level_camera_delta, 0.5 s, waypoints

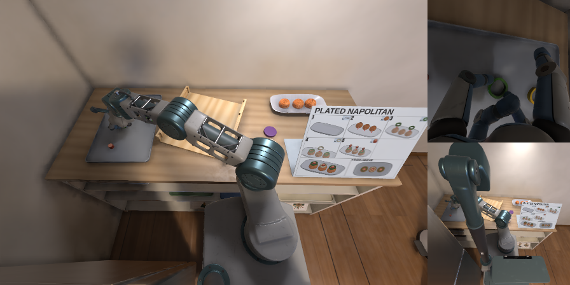R -444 675 545, -37 87 32, 66 0 76, 36, tips 0 -27 158, 100 0 155, 0 28 158, 24 0 99. Base. Head 0 58. Camera 698, 0 84 54, 100 0 0

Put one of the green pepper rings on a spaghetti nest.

R541471503501515500485t500512495i500500500m500482492r500500500 B500500500
